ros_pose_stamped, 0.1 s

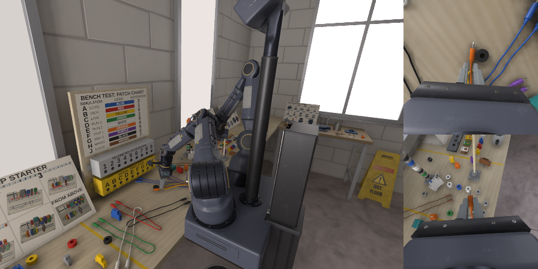R 316 -426 236, 23 -63 -74, -94 -34 -1, 11. L 497 -63 28, 12 13 -98, 75 -66 0, 12. Base. Camera -181 680 679, 47 -82 -32, -86 -51 4
right_pose: {position: {x: 0.3158, y: -0.4259, z: 0.2361}, orientation: {x: 0.763, y: -0.539, z: 0.295, w: 0.203}}
right_gripper: {position: 0.0110}
left_pose: {position: {x: 0.4967, y: -0.0633, z: 0.0278}, orientation: {x: -0.908, y: -0.408, z: -0.084, w: 0.037}}
left_gripper: {position: 0.0117}
base: {forward: 0.0000, left: 0.0000, turn_left: 0.000}

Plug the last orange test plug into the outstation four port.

right_pose: {position: {x: 0.3158, y: -0.4258, z: 0.2361}, orientation: {x: 0.763, y: -0.538, z: 0.295, w: 0.204}}
right_gripper: {position: 0.0000}
left_pose: {position: {x: 0.4974, y: -0.0625, z: 0.0171}, orientation: {x: -0.909, y: -0.408, z: -0.081, w: 0.033}}
base: {forward: 0.0001, left: 0.0000, turn_left: 0.000}
